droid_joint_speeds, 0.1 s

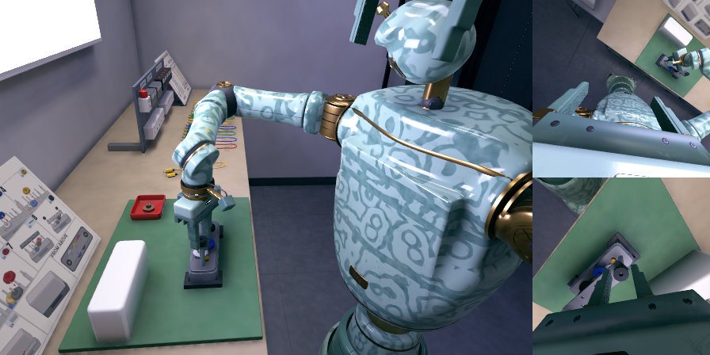R joints 100 48 -98 113 -122 100 84, 447 -209 135, 1 0 -100, 77 64 1, 35. L joints 170 23 -101 82 -91 144 -173, 298 107 594, 17 0 -99, 0 -100 0, 110. Torso joints 329. Base. Camera 594 389 631, -40 -78 -48, -90 44 4

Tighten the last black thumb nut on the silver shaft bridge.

[0.17, -0.02, -0.20, 0.00, 0.18, -0.17, -1.95, 0.68, 0.00, 0.00, 0.00, 0.00, 0.00, 0.00, 0.00, 0.00, 0.000, 0.000, 0.000, 0.00]
